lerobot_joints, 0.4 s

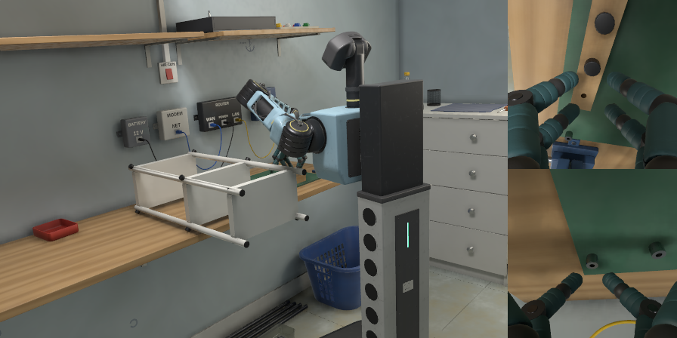R joints 87 13 -91 46 -102 67 118, 698 -121 839, 37 5 -93, -13 99 0, 112, tips 19 -92 115, 19 92 115, -19 18 131, -19 -18 131. L joints 121 5 -124 86 126 -60 -88, 472 -26 876, 4 -8 -100, 89 46 0, 26, tips 19 21 131, 19 -21 131, -19 -21 131, -19 21 131. Torso joints 594. Base. Camera -1140 1083 1346, 85 -48 -23, -51 -86 -8
{"right_j1.pos": 86.5, "right_j2.pos": 13.2, "right_j3.pos": -90.9, "right_j4.pos": 45.9, "right_j5.pos": -101.7, "right_j6.pos": 66.5, "right_j7.pos": 117.6, "right_grip.pos": 100, "right_thumb_x.pos": 18.5, "right_thumb_y.pos": -92.2, "right_thumb_z.pos": 115.0, "right_index_x.pos": 18.6, "right_index_y.pos": 92.3, "right_index_z.pos": 115.2, "right_middle_x.pos": -18.6, "right_middle_y.pos": 18.3, "right_middle_z.pos": 130.8, "right_ring_x.pos": -18.6, "right_ring_y.pos": -18.3, "right_ring_z.pos": 130.9, "left_j1.pos": 120.7, "left_j2.pos": 4.8, "left_j3.pos": -124.2, "left_j4.pos": 86.4, "left_j5.pos": 125.7, "left_j6.pos": -60.4, "left_j7.pos": -88.3, "left_grip.pos": 23, "left_thumb_x.pos": 18.6, "left_thumb_y.pos": 21.1, "left_thumb_z.pos": 131.4, "left_index_x.pos": 18.6, "left_index_y.pos": -20.8, "left_index_z.pos": 131.2, "left_middle_x.pos": -18.6, "left_middle_y.pos": -20.9, "left_middle_z.pos": 131.1, "left_ring_x.pos": -18.6, "left_ring_y.pos": 20.8, "left_ring_z.pos": 131.1, "t1.pos": 593.7, "forward.pos": 0.0, "left.pos": 0.0, "turn_left.pos": 0.0}

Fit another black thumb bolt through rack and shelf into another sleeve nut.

{"right_j1.pos": 84.7, "right_j2.pos": 12.7, "right_j3.pos": -91.3, "right_j4.pos": 44.6, "right_j5.pos": -102.2, "right_j6.pos": 64.6, "right_j7.pos": 117.2, "right_grip.pos": 100, "right_thumb_x.pos": 18.5, "right_thumb_y.pos": -91.7, "right_thumb_z.pos": 114.9, "right_index_x.pos": 18.6, "right_index_y.pos": 91.6, "right_index_z.pos": 115.8, "right_middle_x.pos": -18.6, "right_middle_y.pos": 18.3, "right_middle_z.pos": 130.8, "right_ring_x.pos": -18.6, "right_ring_y.pos": -18.2, "right_ring_z.pos": 130.9, "left_j1.pos": 119.6, "left_j2.pos": 3.8, "left_j3.pos": -126.3, "left_j4.pos": 86.8, "left_j5.pos": 125.4, "left_j6.pos": -57.6, "left_j7.pos": -88.0, "left_grip.pos": 23, "left_thumb_x.pos": 18.6, "left_thumb_y.pos": 21.5, "left_thumb_z.pos": 131.3, "left_index_x.pos": 18.6, "left_index_y.pos": -20.9, "left_index_z.pos": 131.1, "left_middle_x.pos": -18.6, "left_middle_y.pos": -21.5, "left_middle_z.pos": 131.1, "left_ring_x.pos": -18.6, "left_ring_y.pos": 20.9, "left_ring_z.pos": 131.0, "t1.pos": 592.3, "forward.pos": 0.0, "left.pos": 0.0, "turn_left.pos": 0.0}
